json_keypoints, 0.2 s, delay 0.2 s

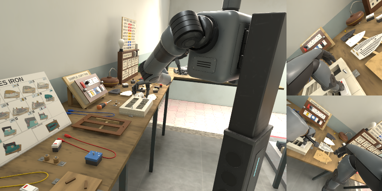R 539 -302 231, -2 0 -100, 94 34 -1, 96, tips 17 -13 122, 29 106 123, 6 107 125, -18 107 121. L 618 -71 76, 13 8 -99, -84 -52 -16, 71, tips 18 -3 124, 28 -91 125, 6 -91 125, -13 -40 67. Base. Camera -320 778 463, 70 -65 -30, -67 -74 6
{"right": {"points": [541.0, -302.1, 351.1, 484.6, -321.8, 232.0, 593.6, -282.1, 230.3], "thumb": [16.9, -13.0, 121.9], "index": [29.1, 106.1, 123.4], "middle": [5.6, 106.9, 124.8], "ring": [-18.0, 106.9, 121.0]}, "left": {"points": [601.8, -80.8, 194.6, 579.4, -94.8, 69.0, 656.2, -47.7, 83.2], "thumb": [17.6, -3.2, 123.8], "index": [27.6, -90.6, 124.8], "middle": [5.6, -91.2, 124.7], "ring": [-13.1, -40.2, 66.6]}, "base": [0.0, 0.0, 0.000]}

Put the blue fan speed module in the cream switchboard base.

{"right": {"points": [542.1, -302.3, 351.3, 485.5, -321.9, 232.2, 594.5, -282.2, 230.4], "thumb": [16.8, -12.7, 121.9], "index": [29.0, 106.2, 123.8], "middle": [5.6, 106.4, 124.7], "ring": [-18.0, 106.8, 121.1]}, "left": {"points": [599.9, -76.4, 269.5, 579.0, -89.0, 143.4, 656.0, -42.4, 159.1], "thumb": [17.9, -3.2, 124.1], "index": [27.5, -90.7, 124.8], "middle": [5.6, -91.4, 124.7], "ring": [-13.2, -40.4, 65.9]}}
